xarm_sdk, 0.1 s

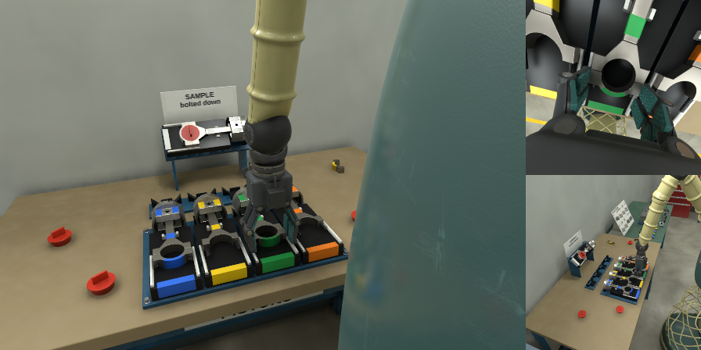R 558 -103 61, 1 0 -100, -27 -96 0, 75. Base. Camera 61 227 473, 77 -49 -41, -55 -83 -4
arm.set_servo_cartesian([558.5, -102.7, 60.7, -179.8, -0.3, -15.5])
arm.set_gripper_position(571)
base.move(0.0, 0.0, 0.0)

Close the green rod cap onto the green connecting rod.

arm.set_servo_cartesian([560.1, -103.1, 59.5, -179.8, -0.3, -15.5])
arm.set_gripper_position(679)
base.move(0.1, 0.0, 0.0)
